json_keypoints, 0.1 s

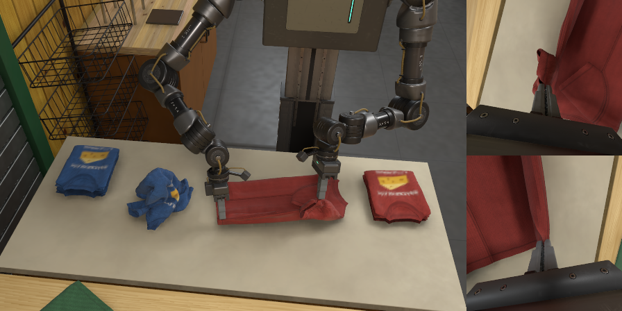R 505 -262 51, 38 11 -92, 89 23 39, 3. L 443 42 115, 40 -1 -91, -89 -23 -39, 2. Base. Camera 1431 -111 1205, -72 -9 -69, -12 99 0
{"right": {"points": [459.5, -275.3, 160.9, 494.4, -264.5, 46.0, 515.2, -259.1, 55.2]}, "left": {"points": [394.3, 44.0, 225.2, 432.9, 39.7, 111.1, 452.6, 44.9, 119.7]}, "base": [0.0, 0.0, 0.000]}

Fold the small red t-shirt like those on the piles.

{"right": {"points": [447.6, -277.9, 158.4, 486.5, -266.7, 44.7, 508.7, -260.9, 55.7]}, "left": {"points": [371.7, 39.6, 224.0, 411.1, 34.0, 110.1, 433.3, 39.7, 120.2]}}
